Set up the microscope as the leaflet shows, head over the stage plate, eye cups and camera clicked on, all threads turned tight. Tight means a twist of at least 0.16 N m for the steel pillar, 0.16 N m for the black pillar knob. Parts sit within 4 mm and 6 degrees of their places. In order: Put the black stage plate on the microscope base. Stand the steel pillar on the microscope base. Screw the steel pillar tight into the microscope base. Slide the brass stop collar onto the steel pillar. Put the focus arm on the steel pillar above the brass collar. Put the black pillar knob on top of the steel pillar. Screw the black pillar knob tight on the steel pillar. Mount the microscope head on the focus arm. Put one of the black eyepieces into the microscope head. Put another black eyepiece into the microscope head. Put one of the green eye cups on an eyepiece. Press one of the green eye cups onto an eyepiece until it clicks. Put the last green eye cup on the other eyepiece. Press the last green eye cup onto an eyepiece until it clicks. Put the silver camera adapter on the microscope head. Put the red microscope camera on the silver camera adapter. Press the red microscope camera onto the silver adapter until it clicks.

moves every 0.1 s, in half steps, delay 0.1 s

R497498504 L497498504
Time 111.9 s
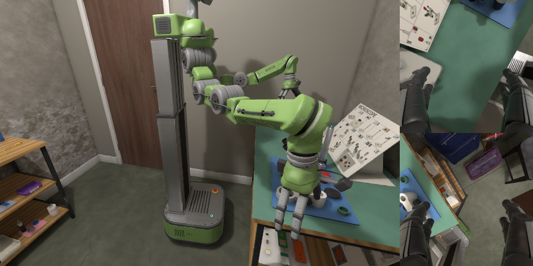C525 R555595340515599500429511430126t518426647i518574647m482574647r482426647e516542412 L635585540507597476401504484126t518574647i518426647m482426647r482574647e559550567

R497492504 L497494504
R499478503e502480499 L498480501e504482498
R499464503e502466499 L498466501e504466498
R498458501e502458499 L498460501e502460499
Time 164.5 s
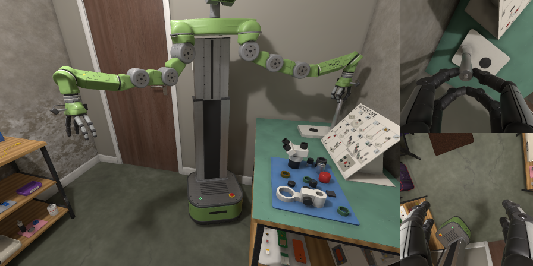C525 R355588449504599486413510549126t518426647i518574647m482574647r482426647e412534505 L722586556498600507404501471018t519516644i518482645m482495640r482505640e647536556

L514496497500618500500r500471480
L513496495500620500500t500471484i500545471m500529480r500472481
L511496491500620500500t500472485i500544473m500528481r500473482
L510496490498618499500t500473485i500543474m500527482r500474483
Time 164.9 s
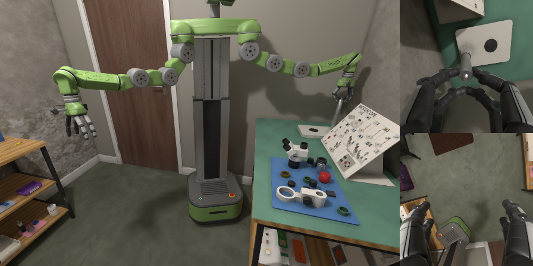C525 R355588449504599486413510549126t518426647i518574647m482574647r482426647e412534505 L725586556504600506416500555018t519515645i518482646m482495641r482505640e647535556

L506496487498620499500t499473486i500542475m500526483r500474484
L503496485500620500500r500475484
L500496483500620500500t500474486m500525484
L497496483500618500500i500541476r500475484
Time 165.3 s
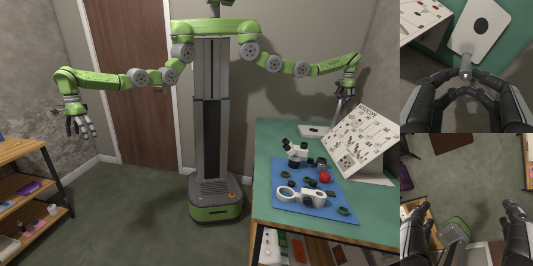C525 R355588449504599486413510549126t518426647i518574647m482574647r482426647e412534505 L727586554507600502475500597018t518516645i518482646m482495641r482505641e647534556

L493496485500618500500
L489496485500618500500t500474487i500540477m500524485r500476485
L486496488500618500500
L484496491500618500500
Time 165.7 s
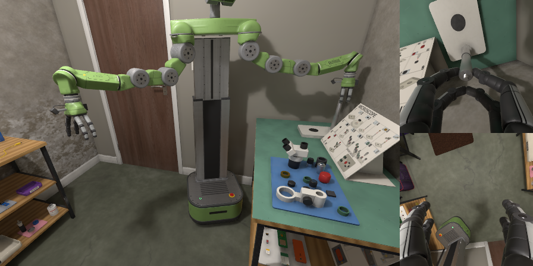C525 R355588449504599486413510549126t518426647i518574647m482574647r482426647e412534505 L727586550506600496564500577018t519516645i518482646m482495641r482505641e647533556

L482498495500618500500i500539478r500477486
L481498496500618500500
L480496501500620500500t500475487i500538478m500523486
L482496505500620500500
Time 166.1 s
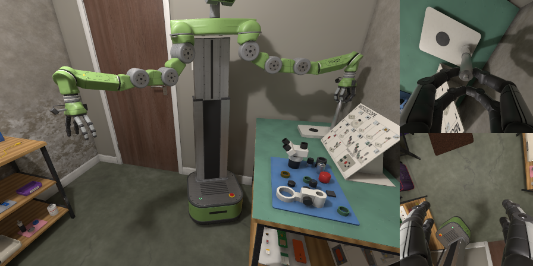C525 R355588449504599486413511549126t518426647i518574647m482574647r482426647e412534505 L724586548501600493599500514018t519516645i518482646m482495641r482505641e647530556

L483496508500618500500i500538479r500478487
L483496510500618500500
L485496514500618500500
L489496517500618500500
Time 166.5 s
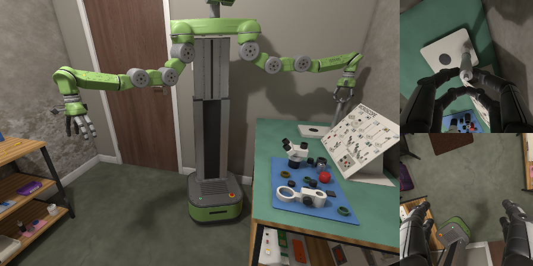C525 R355588449504599486413511549126t518426647i518574647m482574647r482426647e412534505 L720586549495600495568500427018t519516645i518482646m482495641r482505641e646526556

L493496517500618500500
L496496517500616500500
L499496516500602500500
L499496512500582500500
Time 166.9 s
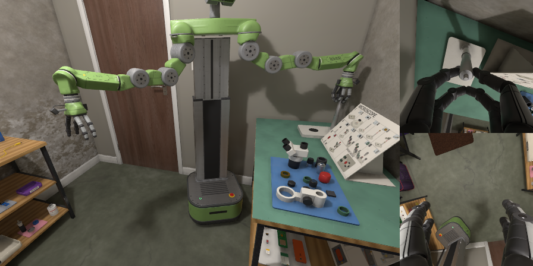C525 R355588449504599486413511549126t518426647i518574647m482574647r482426647e412534505 L719586552493600501491500400018t519516645i518482646m482495641r482505641e646520556

L500496507501548498500t499476488i501537479m500522487
hold
hold
L497496501498500499500
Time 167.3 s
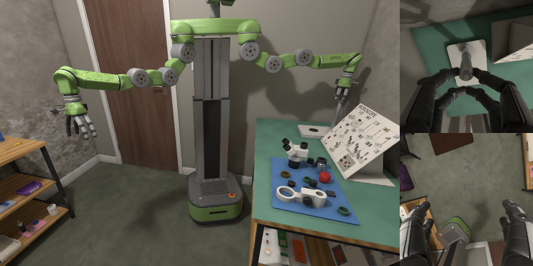C525 R355588449504599486413510549126t518426647i518574647m482574647r482426647e412534505 L719586554494600504454501411018t519516645i518482646m482495641r482505641e646518556

hold
hold
Lt500482492i501529486m500517491r500484491
Lt500494498i500511497m500506498r500494498e503506499
Lt500501500i500499500m500499500r500501500e503512499
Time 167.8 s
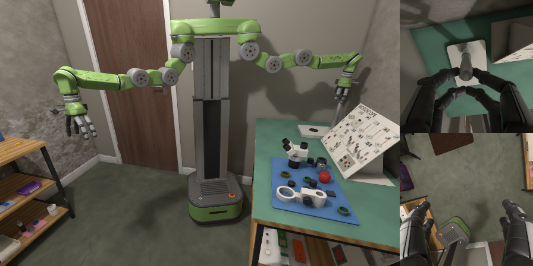C525 R355588449504599486413510549126t518426647i518574647m482574647r482426647e412534505 L719586554494600503454500411018t518516645i518482646m482495641r482505641e646518556

Lt500501500e503514499
Lt500502499i500499499m500499499r500501499e503512499
Re500498500 L499498502500496500500t500502500i500499500m500498500r500502500e500514500
L497500498500470500500t500506500i500496499m500492501r500508501
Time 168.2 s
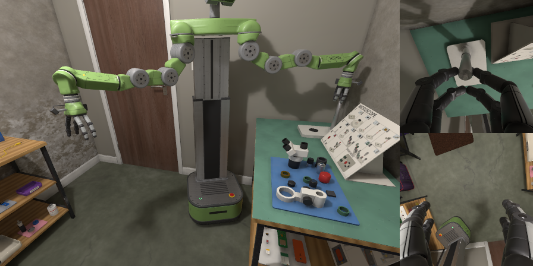C525 R355588449504599486413511549126t518426647i518574647m482574647r482426647e412534505 L719585554494600503454500411024t518518645i518478647m482493642r482507642e646519556

L496500495500438500500t500506501i500494499m500486503r500514503
L498498489500410500500t500505501i500495500m500486504r500514504
L499500487499392502500t500503501i500498500m500489503r500511503
L503498485499384502500i500500501r500507502
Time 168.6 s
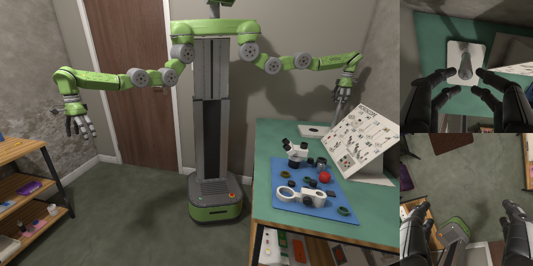C525 R354588449504599486413511549126t518426647i518574647m482574647r482426647e412534505 L719585553494600502482501402034t518524646i518474646m482483644r482517644e646523556

L506498487500382500500m500497501
L510498490500382500500
L510500492500382500500m500499500
L513498495500382500500m500499500
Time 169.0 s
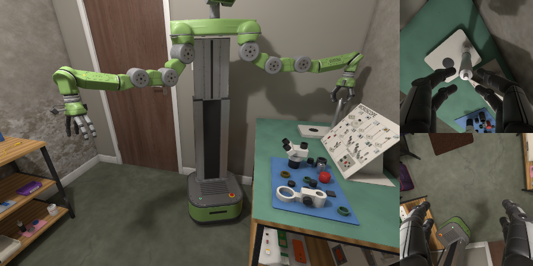C525 R354588449504599486413511549126t518426647i518574647m482574647r482426647e412534505 L720586549494600495568500427037t518526646i518473647m482475647r482525646e647528556

L514500497500382500500
L516498501499380497500
L517498504499380497500
L514500507500382500500
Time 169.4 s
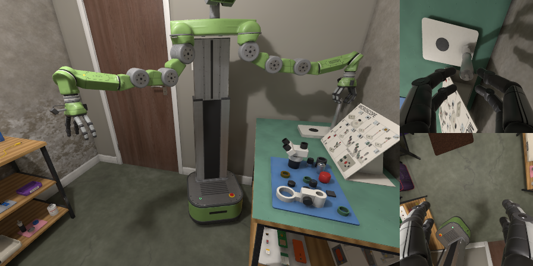C525 R355588449504599486413511549126t518426647i518574647m482574647r482426647e412534505 L723585548500600493600500503036t518526646i518473647m482474646r482526646e647532556

L512498511499382502500
L510498514500382500500
L509498516500382500500
L506498516500382500500
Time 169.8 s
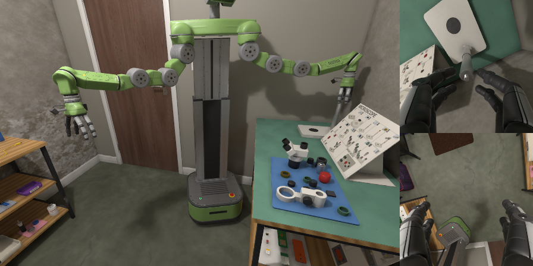C525 R355588449504599486413511549126t518426647i518574647m482574647r482426647e412534505 L726585550505600495564500577036t518526646i518473647m482474646r482526646e647534556

L502498518500382500500
L496500519500382500500
L495500518500380500500
L491498516500382500500
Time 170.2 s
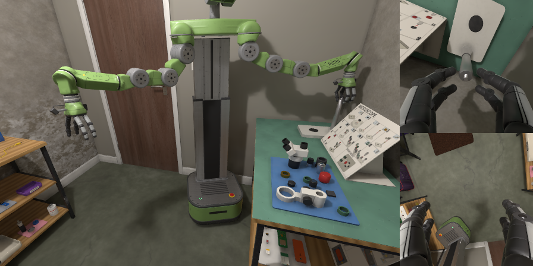C525 R355588449504599486413511549126t518426647i518574647m482574647r482426647e412534505 L727585553507600500496500600036t518526646i518473647m482474646r482526646e647535556

L488498514500382500500
L485500511500382500500
L484500509500382500500
L484498506500382500500
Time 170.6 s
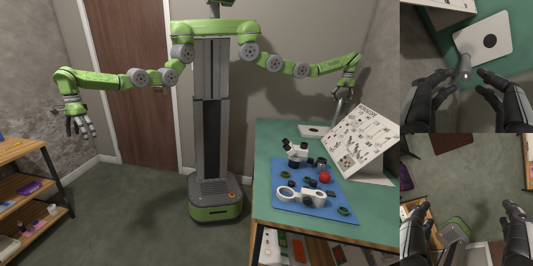C525 R355588449504599486413511549126t518426647i518574647m482574647r482426647e412534505 L725585556504600506416500554036t518526646i518473647m482474646r482526646e647536556

L482498502500384500500
L484498501500398500500
L488498499500418500500
L493498500500452500500
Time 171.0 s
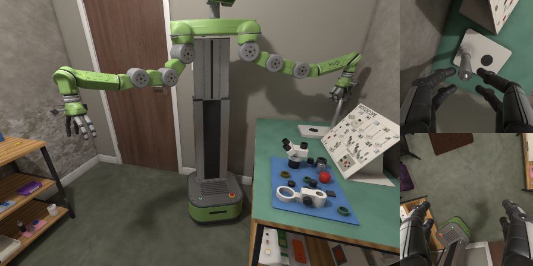C525 R355588449504599486413511549126t518426647i518574647m482574647r482426647e412534505 L722585556499600507403500477036t518526646i518473647m482474646r482526646e647536556

L496498499500482500500
hold
hold
Lt500498500i500504499m500503500r500498500
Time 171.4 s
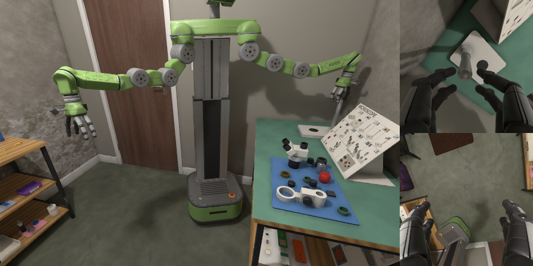C525 R355588449504599486413511549126t518426647i518574647m482574647r482426647e412534505 L721585556497600507410500457036t518526646i518473647m482474646r482526646e647536556

Lt500492500i500509499m500508500r500492500
Lt500494500i500506500m500506500r500495500
Lt500491497i500513496m500513496r500487496
Lt500482492i500529487m500527487r500473488
L499500502500504500500t500472485i500543474m500539476r500461476
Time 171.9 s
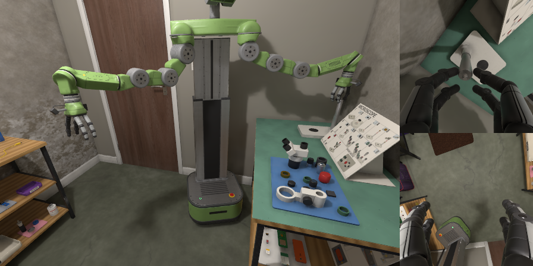C525 R355588449504599486413511549126t518426647i518574647m482574647r482426647e412534505 L721585556497600507410500457023t518518646i518479646m482482646r482518645e647536556

L502498504500530500500t500472484i500544471m500532478r500468478
L505498503500562500500t500469482i500546470m500530480r500470480
L509498504498590499500t500469483m500529481
L513498502498608499500
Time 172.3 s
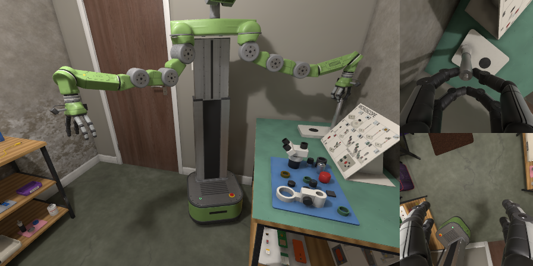C525 R355588449504599486413511549126t518426647i518574647m482574647r482426647e412534505 L722586556498600507405500470018t519516644i518482645m482496640r482505640e647536556

L514498500500618500500t500470483
L513498495500620500500t500471484i500545472m500528481r500471481
L511498491500620500500
L510498490500618500500t500472485i500543473m500527482r500473482
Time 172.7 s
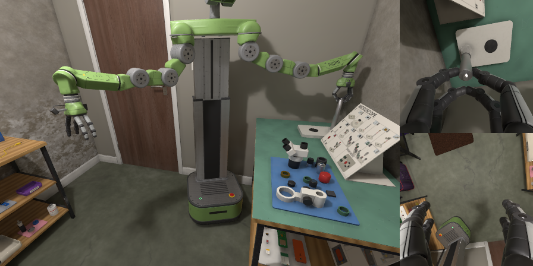C525 R355588449504599486413511549126t518426647i518574647m482574647r482426647e412534505 L725586556504600506416500554018t519515644i518482645m482495641r482505641e647536556

L506496487500618500500
L503496485500618500500t500473486i500542475m500526484r500474483
L500498483500618500500
L496498485500618500500t500473486i500541476m500525484r500475484
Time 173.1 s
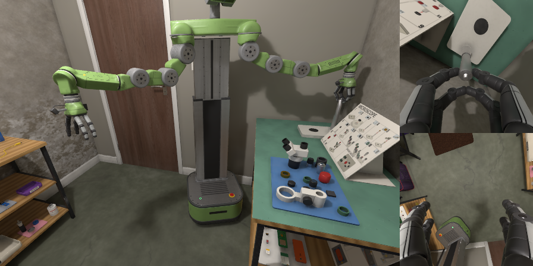C525 R355588449504599486413510549126t518426647i518574647m482574647r482426647e412534505 L727586554507600502474500597018t519515645i518482646m482495641r482505641e647535556

L493498485498620499500t500474486
L490498486500620500500t500474487i500540477m500524485r500476485
L486498488500618500500
L484498491500618500500i500539478r500477485
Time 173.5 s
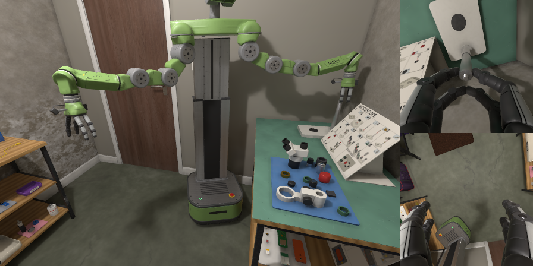C525 R355588449504599486413511549126t518426647i518574647m482574647r482426647e412534505 L727586550506600496555500583018t519516645i518482646m482495641r482505641e647533556

L482498495500618500500
L481498496500618500500t500475487i500538479m500523486r500477486
L480498501500618500500
L481498504500618500500i500537479m500522486r500478486
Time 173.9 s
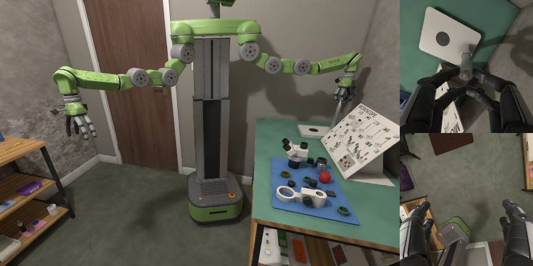C525 R355588449504599486413510549126t518426647i518574647m482574647r482426647e412534505 L724586548501600493599500514018t519516645i518482646m482495641r482505641e647531556

L483498508500618500500
L483498510500618500500
L487498513500618500500
L490498515500618500500
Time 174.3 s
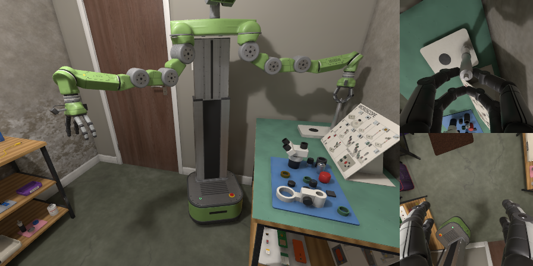C525 R355588449504599486413511549126t518426647i518574647m482574647r482426647e412534505 L720586549495600495569500428018t519516645i518482646m482495641r482505641e646527556

L493496517500618500500
L495498518500616500500
L499498516500602500500
L499496512500582500500
